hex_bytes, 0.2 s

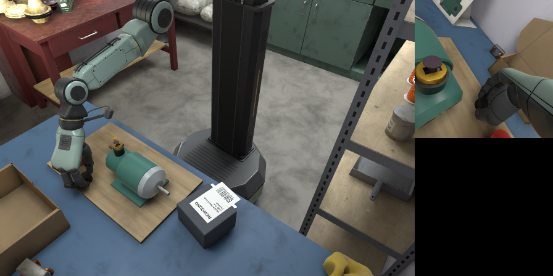R -367 737 593, 2 99 12, -22 12 -97, 26, tips 20 33 149, 31 78 150, 8 79 150, -14 52 67. Base. Camera 771, 0 70 72, 100 0 0

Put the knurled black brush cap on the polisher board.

800800800800800800C3F8017F180080180D80180080C7FC800800800800800800
